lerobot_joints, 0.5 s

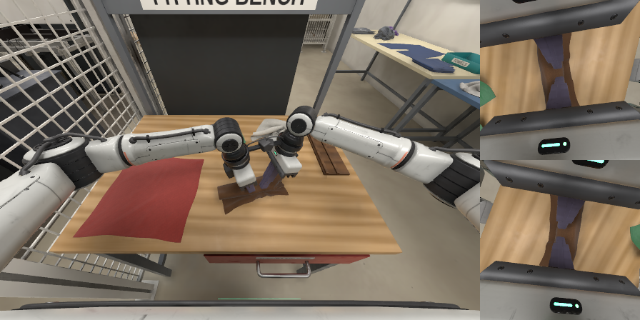R joints 69 34 -77 95 84 -82 -48, 453 -85 892, -7 25 -97, 96 28 0, 0. L joints 73 18 -86 96 73 -76 4, 439 -38 890, 7 -25 -97, -96 -28 0, 0. Torso joints 402. Base. Head 0 49. Camera 148 0 1368, 66 0 -75, 0 -100 0
{"right_j1.pos": 69.1, "right_j2.pos": 33.7, "right_j3.pos": -77.1, "right_j4.pos": 95.2, "right_j5.pos": 84.0, "right_j6.pos": -82.2, "right_j7.pos": -47.8, "right_grip.pos": 0, "left_j1.pos": 73.2, "left_j2.pos": 17.7, "left_j3.pos": -85.6, "left_j4.pos": 96.1, "left_j5.pos": 73.1, "left_j6.pos": -75.8, "left_j7.pos": 4.1, "left_grip.pos": 0, "t1.pos": 402.0, "forward.pos": 0.0, "left.pos": 0.0, "turn_left.pos": 0.0, "pan.pos": 0.0, "tilt.pos": 48.7}

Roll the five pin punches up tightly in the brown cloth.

{"right_j1.pos": 69.0, "right_j2.pos": 33.1, "right_j3.pos": -77.2, "right_j4.pos": 94.0, "right_j5.pos": 84.1, "right_j6.pos": -82.3, "right_j7.pos": -48.4, "right_grip.pos": 0, "left_j1.pos": 73.1, "left_j2.pos": 17.2, "left_j3.pos": -85.6, "left_j4.pos": 94.9, "left_j5.pos": 73.3, "left_j6.pos": -75.6, "left_j7.pos": 3.3, "left_grip.pos": 0, "t1.pos": 401.8, "forward.pos": -0.1, "left.pos": 0.0, "turn_left.pos": 0.0, "pan.pos": 0.0, "tilt.pos": 48.6}
